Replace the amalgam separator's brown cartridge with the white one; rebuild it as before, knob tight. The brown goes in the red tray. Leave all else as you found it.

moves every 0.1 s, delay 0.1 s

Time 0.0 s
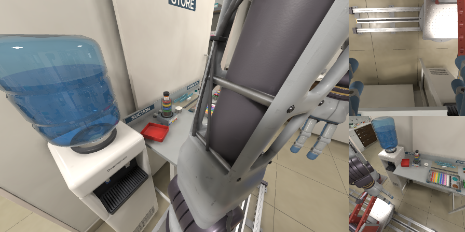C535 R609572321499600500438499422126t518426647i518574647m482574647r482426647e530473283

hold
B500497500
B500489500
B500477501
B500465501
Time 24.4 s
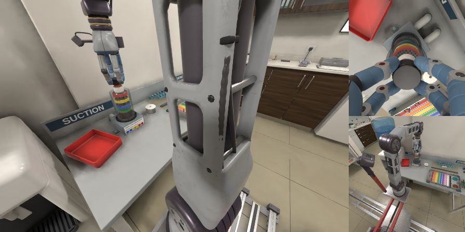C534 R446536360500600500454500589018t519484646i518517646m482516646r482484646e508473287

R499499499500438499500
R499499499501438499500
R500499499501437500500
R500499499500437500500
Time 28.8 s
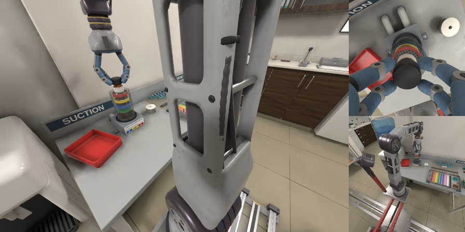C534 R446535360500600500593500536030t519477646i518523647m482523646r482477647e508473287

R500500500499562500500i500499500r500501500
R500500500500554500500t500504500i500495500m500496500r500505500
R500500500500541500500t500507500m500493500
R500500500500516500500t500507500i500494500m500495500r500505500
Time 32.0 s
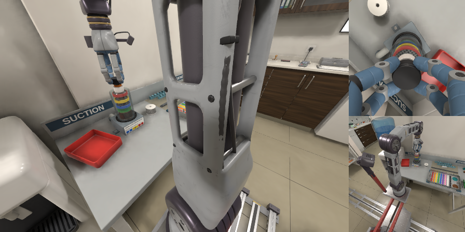C534 R446535360500600500540500408018t520483646i518517646m482516646r482483646e507473287

hold
Rt500500499i500500499m500500499r500500499
R500500500500500500500t500499499i500501499m500501499r500499499
Rt499494500i500506500m500506500r500495500
Rt499488501i500511500m500512500r500489500
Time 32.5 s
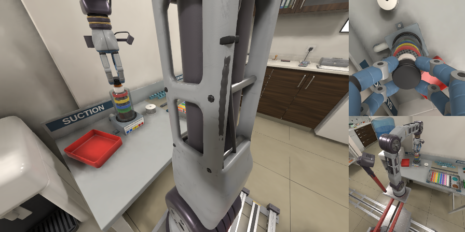C534 R446535360500600500548500413022t520482645i518519646m482518646r482481646e507473287

R500499500500503500500t499484501i500515500m500516500r500485500
R500500500500514500500t499490501i500510501m500511501r500489501
R500500500500527500500t499503501i500497501m500498501r500503501
R500500500500543500500i500496501m500495501r500504501
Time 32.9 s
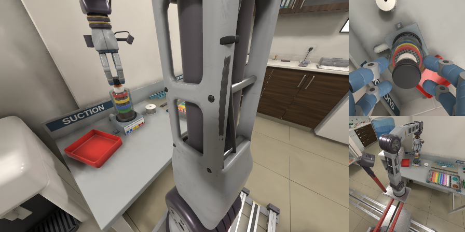C534 R446535360500600500541500409049t519467646i518532646m482532646r482468646e507473287

R500500500500555501500t500505500i500495500m500495500r500505500
R500500500500561501500t500504500i500495500m500495500r500505500
R500500500499563501500t500502499i500497499m500498499r500503499
R500500500499562500500t500513496i500481494m500482495r500518494
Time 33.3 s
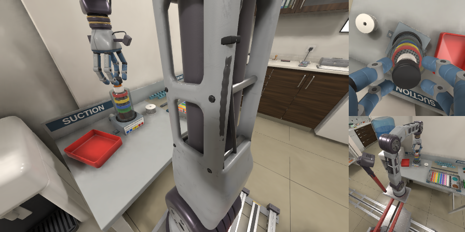C534 R446535360500600501471500404038t518474647i518527647m482527647r482473647e508473287

R500500500499562500500t500502500i500498500m500499500r500502500
R500500500500562500500t500503499i500494499m500495499r500506499
R500500500500562501500t500496502i500505502m500504502r500496502
R500501500500562501500t500498501
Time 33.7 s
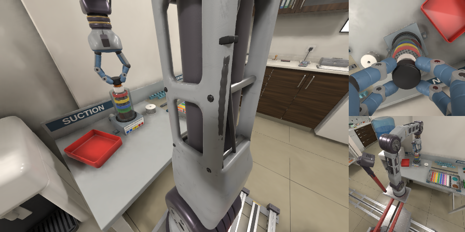C534 R446535360500600500407500463025t518479646i518520646m482521645r482480646e507473287

R500500500499563500500i500505501r500496501
R500500500499563500500i500502500
R500500500500562501500r500499500
R500500500500562501500
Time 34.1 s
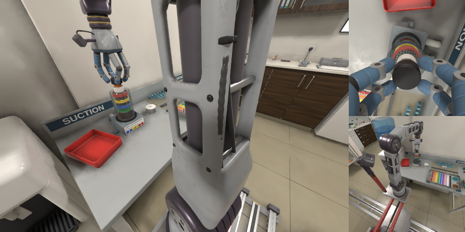C534 R446535360500600500413501550030t518477647i518523646m482523646r482477647e507473287

R500500500500562500500
R500500500499562500500
R500500499500562501500
R500500500500562501500
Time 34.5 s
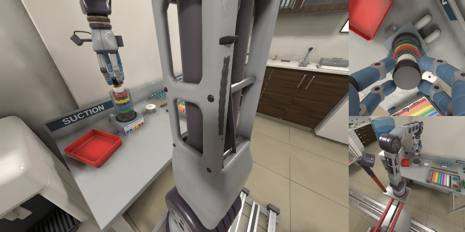C534 R446535360500600500484500599030t518477647i518523646m482523647r482477647e507473287

R500500500500562500500
R500500500499562500500
R500500500500562500500
R500500500500562501500
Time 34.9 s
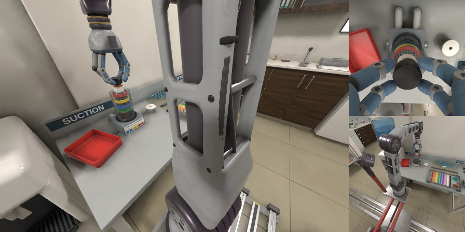C534 R446535360500600500567500574030t518477647i518523646m482523647r482477647e507473287

R500500500500562501500
R501500500499563500500
R500500500499560500500t500502500i500499500m500498500r500502500
R500500500500548500500t500505500i500495500m500495500r500505500
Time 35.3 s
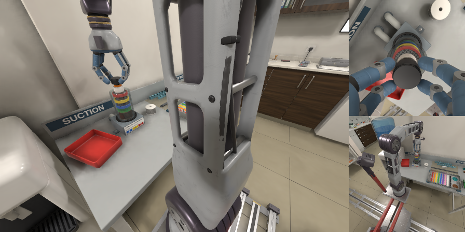C534 R446535360500600500599500483030t518477647i518523646m482523647r482477647e507473287

R500500500500532500500i500492500r500509500
R500500500500505500500t500505500i500491500m500495500r500505500
R500500500500479500500t500502500i500499500m500499500r500501500
R500500500500457500500t500517493i500479490m500477490r500522490
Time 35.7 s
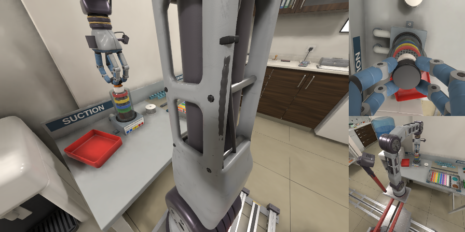C534 R446535360500600500587500451022t518481647i518519647m482519647r482481647e507473287

R500500500500444500500t500528485i500463478m500463478r500538478
R500500500501439500500t500526486i500465479m500465479r500536479
R500499500501438500500t499521489i500470484m500470484r500530484
R500498500501438500500t499519491i500472486m500472486r500528486
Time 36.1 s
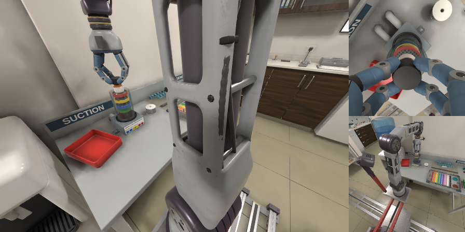C534 R446535360500600500598500521016t519484645i518517645m482516645r482484645e508473287

R500498500500438500500
R500498500500437500500i500471485m500471485r500528485
R500498500501437499500
R500498500501438500500
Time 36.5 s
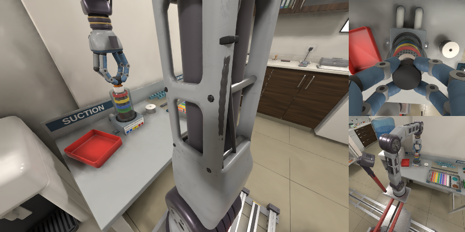C534 R446535360500600499545501589017t519484645i518517645m482516645r482484645e507473287

R499498500500438500500
R499498500500438500500
R500498499501437500500
R500498499501437500500
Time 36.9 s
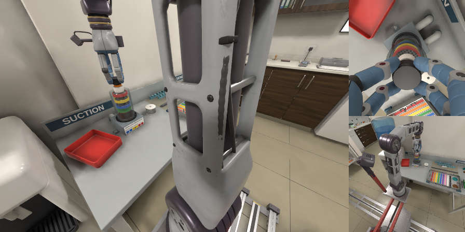C534 R446535360500600500459500591016t519484645i518517645m482516645r482484645e507473287

R499498499500438499500
R499498499500438499500
R500498499500438500500m501472486r501528486
R500498499500438500500
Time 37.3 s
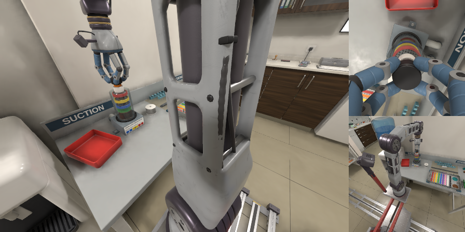C534 R446535360500600500403501525016t519484645i518517645m482516645r482484645e507473287

R500498499500438500500
R500498499500437500500
R500498499501437500500
R500498499501438500500
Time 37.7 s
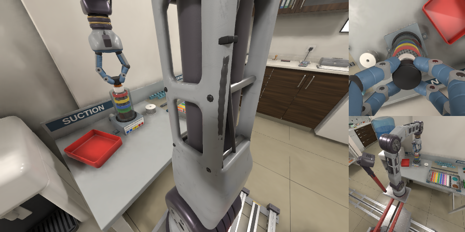C534 R446535360500600500420500440016t519484645i518517645m482516645r482484645e507473287

R500498499500438499500
R500498499500438499500
R500499500500440500500
R500498500500451500500i501472486m501472486r501527486
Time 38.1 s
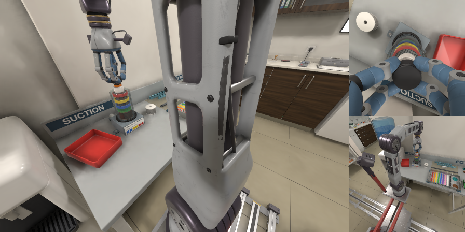C534 R446534360500600500497500400017t519484645i518517645m482516645r482484645e507473287

R500498500500465500500i501472486m501472486r501527486
R500499500501482500500i501472486m501472486r501527486
Ri501471486m501472486r501527486
R500500500500499500500t499512495i501480492m501481492r501519492
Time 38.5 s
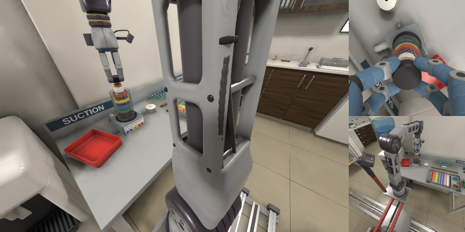C534 R446534360500600500548500412017t519484645i518517645m482516645r482484645e507473287

Ri501480492m501480492r501519492
Ri502480491m502480492r502519492
R500498500i502479490m502480491r502519491
R500490500t499513495i502479491m502480491r502519492
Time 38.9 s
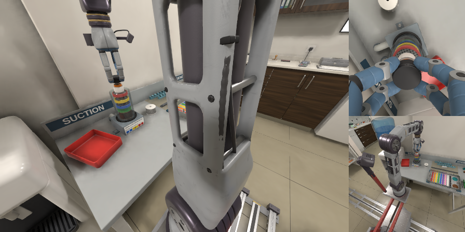C534 R446534360500600500549500413017t519484646i518517646m482516646r482484646e507473287

R502482499500501500500i502480491m502480491r502519491
R508480499500504500500i502480491m502480491r502520491
R516485499500507500500i502480491m502480491r502520491
R525497499500512500500i502480491m502480491r502520491
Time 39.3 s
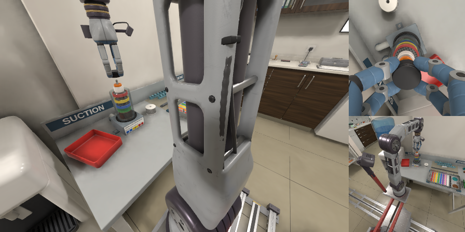C534 R448528360500600500547500412017t519483646i518517645m482516646r482484646e508473287

R531510498500515500500i502480491m502481491r502519491
R532523498500517500500i502480491m502481491r502519491
R530530498500519500500i502480492m502481492r502519492
R528534499500519499500t498516493i502477489m502478490r502523490
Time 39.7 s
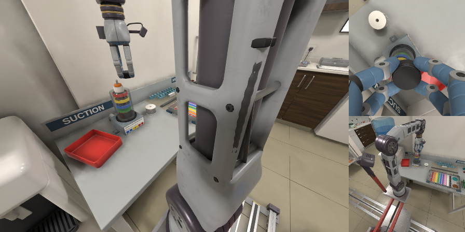C534 R459531359500600500528500404017t519483646i518517645m482516645r482484645e513472281

R527535499500519499500t498519491i502473487m502474487r502526487
R526535499500519500500t499521490i502471485m502471485r502529485
R527535499500518500500i502471485m502471485r502529485
R527535499500518500500i502471485m502471485r502529485
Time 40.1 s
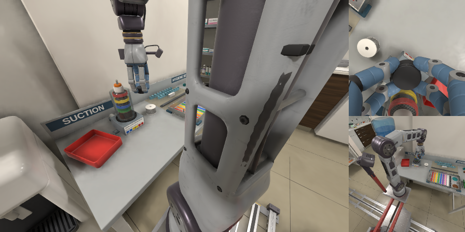C534 R471546359500600500501500400017t519484646i518516645m482516645r482484645e517472276

R527535499500519500500i502471484m502471485r502529485
R527534499500519500500i502471484m502471485r502529485
R527535499500518499500i502471484m502471485r502529485
R527535498500518499500i502471485m502471485r502529485
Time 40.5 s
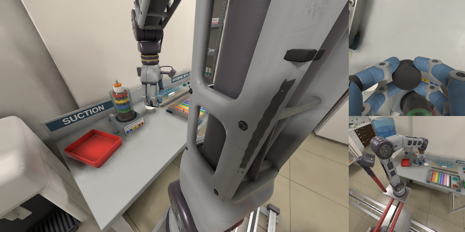C534 R482560358499600500474500404017t519484646i518516645m482516645r482484645e518472274

R526535498500519500500i502471485m502471485r502529485
R525533499500518500500i502471485m502471485r502529485
R523532499500516500500i502471485m502471485r502529485
R515530499500510499500i502471485m502471485r502529485
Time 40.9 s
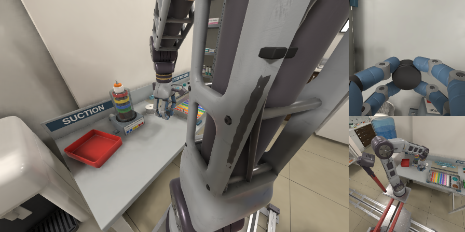C534 R494577357500600499447499415017t519484646i518516645m482516645r482484645e517472276

R507527500501505499500t499515494i502479491m502479491r502521491
R502520500t500504499i501493498m501493498r501507498
R501512500t500499500i500501500m500501500r500499500
R500506500
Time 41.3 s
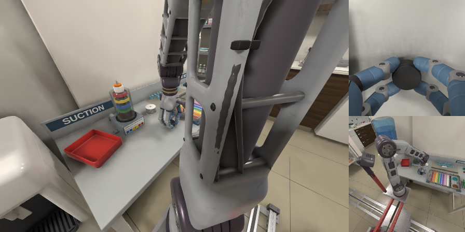C534 R497586357500600500441500419018t519483646i518517645m482516646r482484646e516472279

Rt500500499
Rt500499500i500500499m500501500r500499500
Rt500497500i500503500m500503500r500497500
Rt499492500i500508500m500509500r500492500
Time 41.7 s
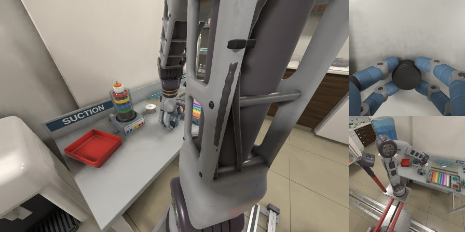C534 R498587357500600500441500419022t519481646i518519645m482518646r482481646e516472280

Rt499486500i500514501m500514500r500487500
Rt499486501i500515502m500515501r500486501
Rt500488501i500516501m500517501r500487501
Rt500490501i500518501m500516501r500488501
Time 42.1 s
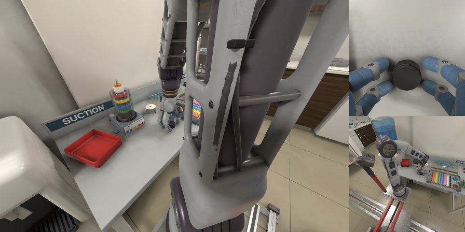C534 R497587357500600500441500419047t518467646i518530646m482531646r482469646e516472280

Rt500492500i500519500m500516500r500490500
R500499500i500516500m500513500
R500494500i500512499m500509499
R498484500500501500500t500499500i500501500m500499500
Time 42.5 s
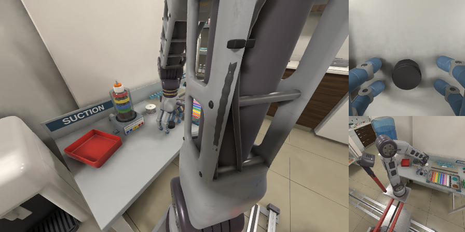C534 R497587357500600500441500419076t518458647i518550646m482549647r482458647e516472280

R494472500500504500500i500493500m500494500
R488462500500508500500t500495500i500496500m500498500r500495500
R480455500500513501500t500493500i500500501m500502500r500493500
R474452501500517501500i500502500
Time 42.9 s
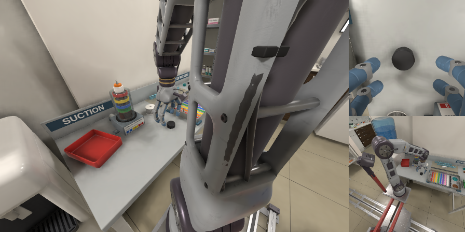C534 R494574357500600500435500424076t518455647i518547646m482546646r482455647e517472275

R472451501499519500500
R472451502499519500500
R472451502500519501500
R472451501500519501500
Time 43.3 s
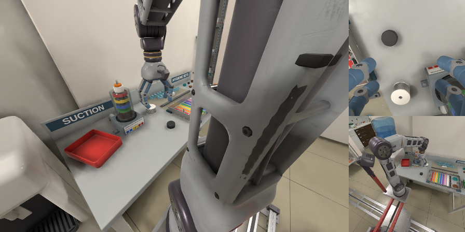C534 R482554358500600500417500445082t518451647i518549646m482549646r482451647e518472272

R472451501499519501500
R470454502499519500500
R466460502500520500500
R460470502500520501500
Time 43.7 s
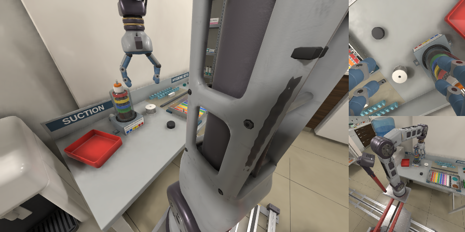C534 R470534359501600500405501470082t518451647i518549646m482549646r482451647e517472275

R454482503500519501500
R453496503499518501500
R461508502499516500500
R473519502500515501500
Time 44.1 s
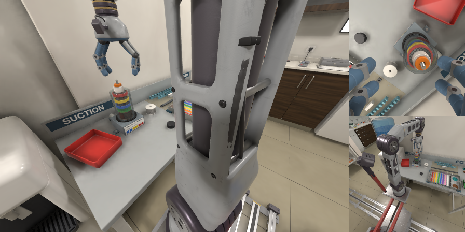C534 R450528360501600500400501499082t518451647i518549646m482549646r482451647e509473286

R486531502500514501500
R496537501500511501500
R500536500500507500500
R501530500t500504500i500497500m500497500r500503500
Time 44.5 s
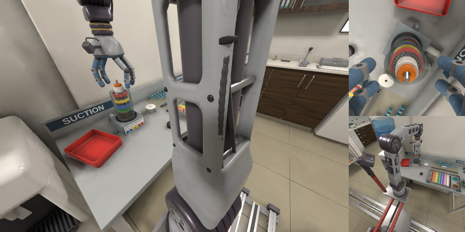C534 R447541360500600500401500515082t518451647i518549646m482549646r482451647e507473287

R500523500t500508500i500493500m500493500r500506500
R500515500t500511500i500490500m500490500r500510500
Rt500509500i500489500m500489500r500511500
Rt500503500i500495500m500495500r500505500
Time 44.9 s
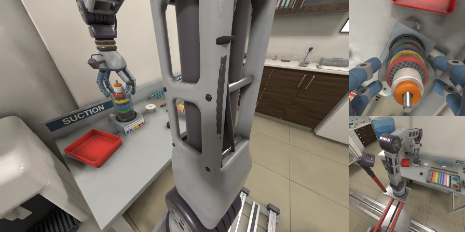C534 R447549360500600500401500516067t518459647i518542646m482542646r482457647e507473288

R500500500t500498500i500500501m500500501r500501500
Rt500514498i500480497m500480497r500520497
R500497500t500532491i500456486m500456486r500543486
R500489500t500545482i500440469m500439469r500560469
R500481500t500542483i500443471m500442471r500557471
R500475500t499537487i500448477m500447477r500552477
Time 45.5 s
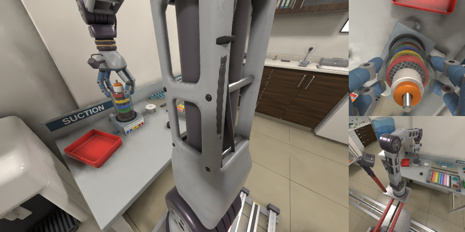C534 R447548360500600500401500516060t519462646i518538646m482539647r482462646e507473288

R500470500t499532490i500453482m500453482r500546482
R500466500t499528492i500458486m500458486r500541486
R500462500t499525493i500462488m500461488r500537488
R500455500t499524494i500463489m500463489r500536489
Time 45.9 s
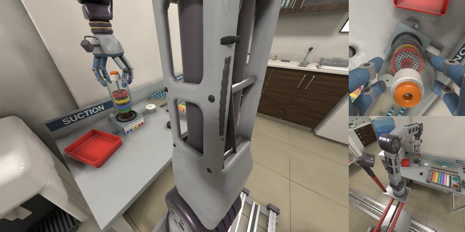C534 R446536360500600500401500516060t519463646i518538646m482539647r482462646e507473287

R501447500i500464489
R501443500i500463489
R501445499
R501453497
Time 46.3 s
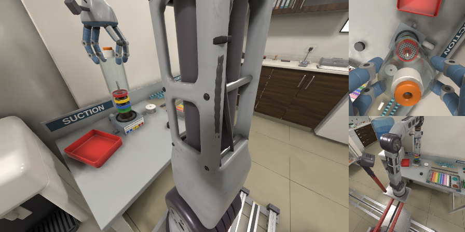C534 R447515360500600500401500516060t519462646i518539646m482539647r482462646e506473289

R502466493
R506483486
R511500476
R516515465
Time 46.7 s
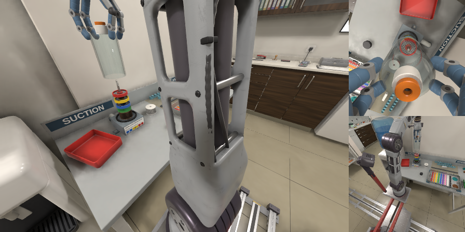C534 R448500357500600500401500516060t519462646i518539646m482539647r482462646e505473290

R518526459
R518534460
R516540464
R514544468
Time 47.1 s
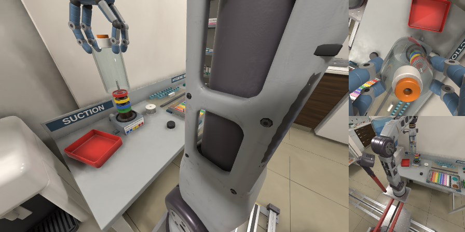C534 R456512340500600500401500516060t519462646i518539646m482539647r482462646e521472271

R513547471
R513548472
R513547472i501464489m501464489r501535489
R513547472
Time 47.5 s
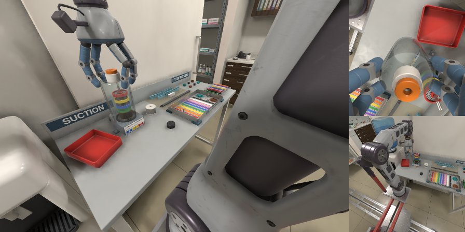C534 R461532327500600500401500516060t519462646i518539646m482539647r482462646e532474262

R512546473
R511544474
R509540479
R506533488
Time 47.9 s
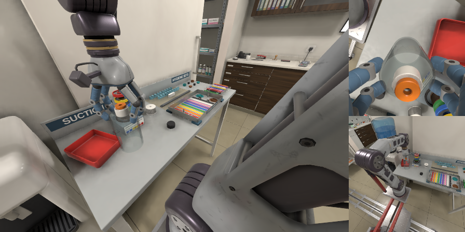C534 R466549317500600500401500516060t519462646i518539646m482539647r482462646e539476258

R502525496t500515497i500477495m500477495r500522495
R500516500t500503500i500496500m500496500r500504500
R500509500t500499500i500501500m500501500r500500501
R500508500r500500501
